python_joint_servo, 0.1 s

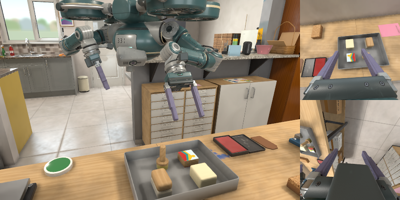R joints 72 21 -69 101 -94 90 -62, 303 10 184, -10 32 -94, -68 -71 -17, 80. L joints 23 60 -24 114 -155 92 72, 396 407 165, 47 47 -75, 70 -71 0, 74. Torso joints 664. Camera 890 540 379, -84 -45 -32, -47 88 0
right.servo_j([1.260, 0.366, -1.206, 1.757, -1.640, 1.568, -1.077])
right.gripper.move(0.080)
left.servo_j([0.409, 1.044, -0.415, 1.990, -2.708, 1.607, 1.261])
left.gripper.move(0.074)
torso.move(0.664)

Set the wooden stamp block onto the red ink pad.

right.servo_j([1.268, 0.365, -1.201, 1.757, -1.633, 1.575, -1.073])
left.servo_j([0.416, 1.044, -0.407, 1.996, -2.702, 1.621, 1.253])
torso.move(0.640)
